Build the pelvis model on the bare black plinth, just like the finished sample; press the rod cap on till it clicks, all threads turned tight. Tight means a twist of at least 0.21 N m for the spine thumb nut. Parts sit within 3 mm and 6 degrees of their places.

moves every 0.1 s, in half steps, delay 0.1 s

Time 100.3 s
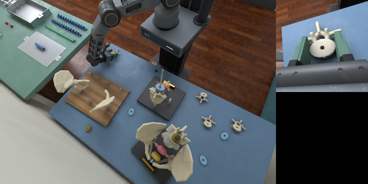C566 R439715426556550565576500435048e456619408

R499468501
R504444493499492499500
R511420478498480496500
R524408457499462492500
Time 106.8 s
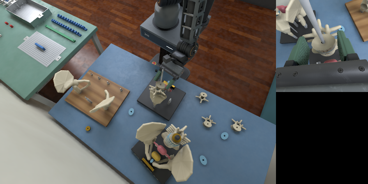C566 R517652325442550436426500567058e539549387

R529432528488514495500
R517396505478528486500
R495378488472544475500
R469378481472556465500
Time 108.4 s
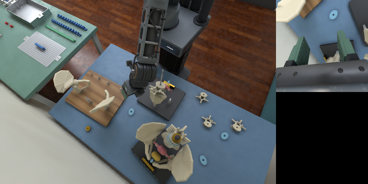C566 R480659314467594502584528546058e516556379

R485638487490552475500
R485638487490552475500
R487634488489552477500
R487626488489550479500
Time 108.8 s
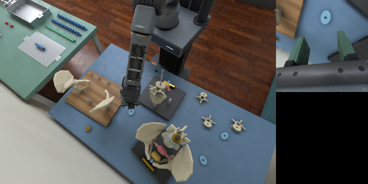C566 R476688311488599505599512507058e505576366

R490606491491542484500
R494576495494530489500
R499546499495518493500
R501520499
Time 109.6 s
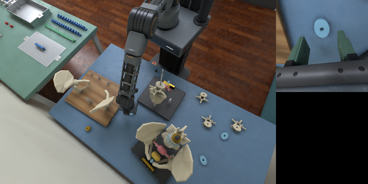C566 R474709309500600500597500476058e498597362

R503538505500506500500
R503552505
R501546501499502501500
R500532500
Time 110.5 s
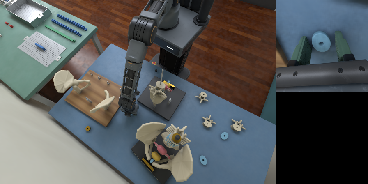C566 R474720310500600500596500474050e497606361

hold
R499502501500500500460
R499502501500500500465
R499502501
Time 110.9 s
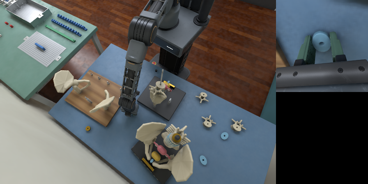C566 R475720310500600500596500474032e497606361

hold
R499498501
R499478501
R500456506500504500500
R504440535501518501500
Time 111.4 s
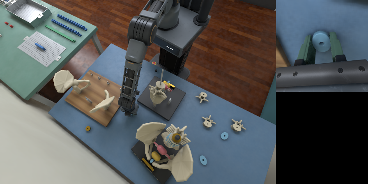C566 R474718310500600500596500474032e497604361

R507438570504536501500
R502456606504550501500
R497480631504560498500
R490494641501566499500
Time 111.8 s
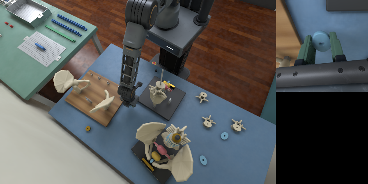C566 R475707324499600501587502451032e496586366

R483500643501568499500
R482506641500568500500
R480514634499568501500
R483530616499562501500
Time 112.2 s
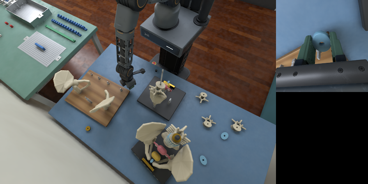C566 R472706354501600501553501415032e488576376

R486544592497554500500
R492552551499532501500
R497552519500510500500
R499540501500502500500
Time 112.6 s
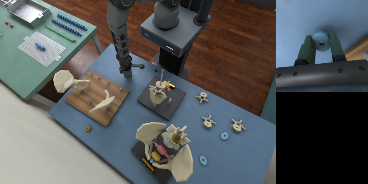C566 R469715374500600500517500402032e477581383

R499524499
R500510500
hold
hold
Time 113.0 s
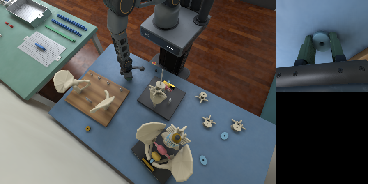C566 R468720374500600500516500401032e476585382

R501508499500500500517
hold
hold
R501508501
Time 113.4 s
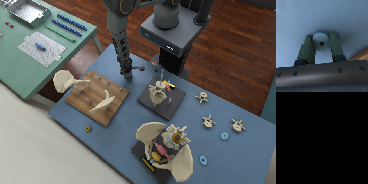C566 R468720374500600500516500401034e476585382

R501508508
hold
R497506500500498500500
R497494500
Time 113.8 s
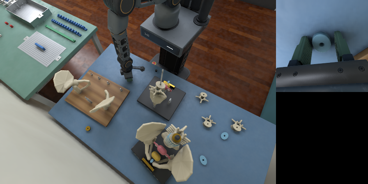C566 R469720374500600500516500401048e476585382

R497482500
R499472499
R500472500
R500482500
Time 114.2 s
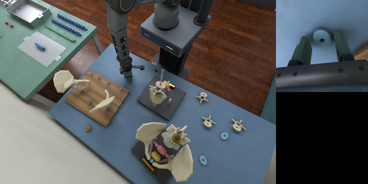C566 R469717374500600500517500401049e477582383

hold
hold
hold
R500500500505500491500
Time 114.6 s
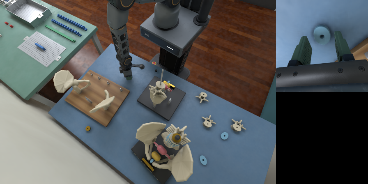C566 R469714374500600500517500401049e477580383

R500498500512500481500
R501496501515502468500
R503492503519502455500
R506486502515502444500
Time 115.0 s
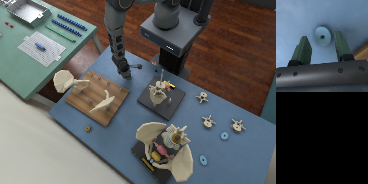C566 R469714374518598508516505402049e476582384

R506484500512502438500
R507482501509502436500
R507480501506502436500
R506478502504504442500
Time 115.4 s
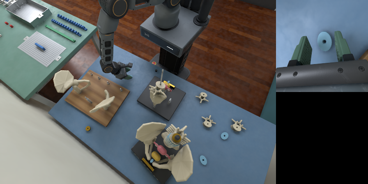C566 R470710374560579515518506402049e469591387

R506480502503504449500
R504484501502502459500
R501490501501502472500
R501496501500502484500
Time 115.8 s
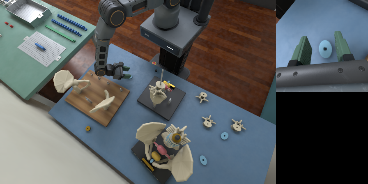C566 R471706374583553515517501401049e464604390

hold
hold
R504524501
R510546501500498500500
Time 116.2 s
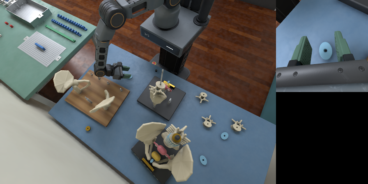C566 R471706374586550514516500401049e464607390

R508550499
R503540500
R499524501
hold
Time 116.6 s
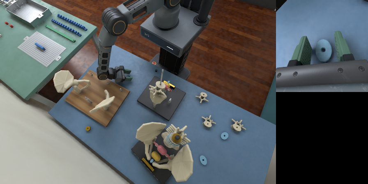C566 R473716375586549515517500402049e464616390

R500500500
hold
R500500500499500501460
R500500500499500501460
R500500500500500500460
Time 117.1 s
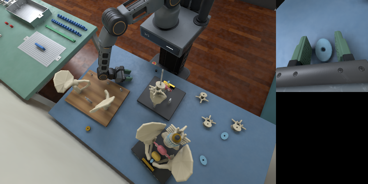C566 R473716375585550515517500402049e464617390

R500500500500500500460
R500500500500500500465
hold
R500496500
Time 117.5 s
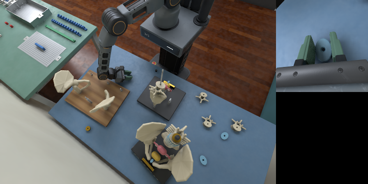C566 R473716375585550515517500402032e464616390

R500478500
R499454501499498501500
R495426514499496501500
R492404530499492501500
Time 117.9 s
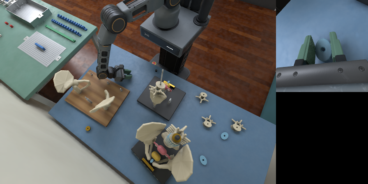C566 R472711375585550515518500402032e464611390

R483392552497484500500
R475388571496478499500
R472388580496478499500
R474388581496478499500
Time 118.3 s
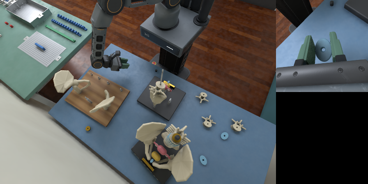C566 R469689385582552522528497404032e465589395

R475388582494478500500
R475388585495478503500
R477388586495478503500
R477390586496478504500
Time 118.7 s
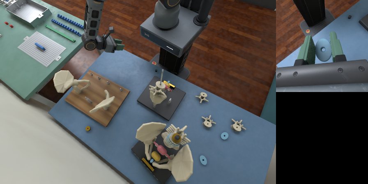C566 R463665403577555532542493410032e470568407

R478392585496478504500
R480390583498478506500
R482394580496480507500
R486404573498482509500
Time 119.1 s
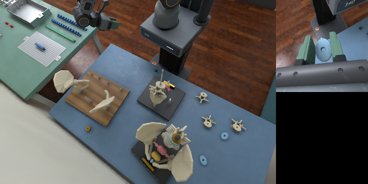C566 R459641421569560541556492418032e482552418

R491428556500486506500
R494450537500490503500
R496474520
R499492507500498500500
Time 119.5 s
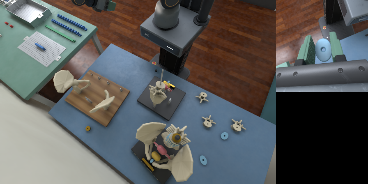C566 R456625433561564547565493424032e493544424

hold
hold
B500500502
B500500508
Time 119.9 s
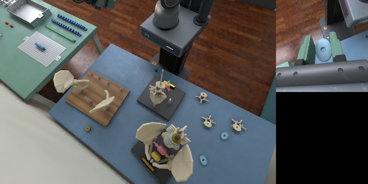C566 R456624434561564547566493425032e494543425

B500500517
B500500526
B500500534
B500500541
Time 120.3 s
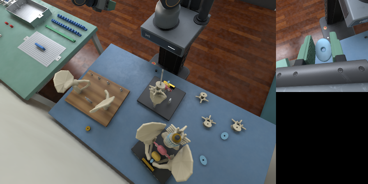C566 R457624428557564551571493430032e495543421

B500500548
R500500497500498500500 B500500556
B500500562
B500500567
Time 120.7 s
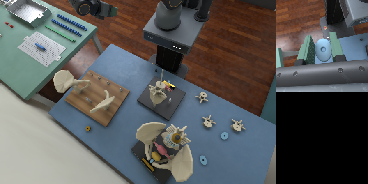C566 R460624416549564559580493441032e498543416

B500500571
B500500575
B500500578
B500500581
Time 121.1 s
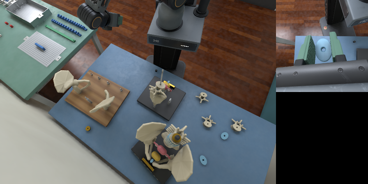C566 R468624400535564569591493460032e505543408

B500500582
B500500582
B500500583
B500500581
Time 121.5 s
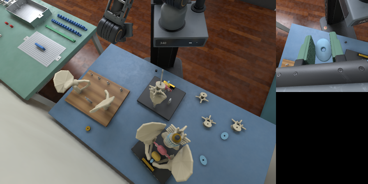C566 R480624383517564575598493484032e515543400

B500500578
B500500574
B500500570
B500500566
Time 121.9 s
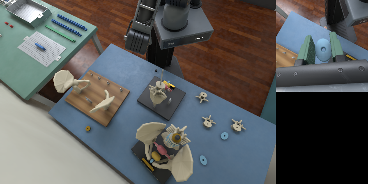C566 R496624371499564577600493507032e525543395

B499500559
B499500553
B500500546
B501500538
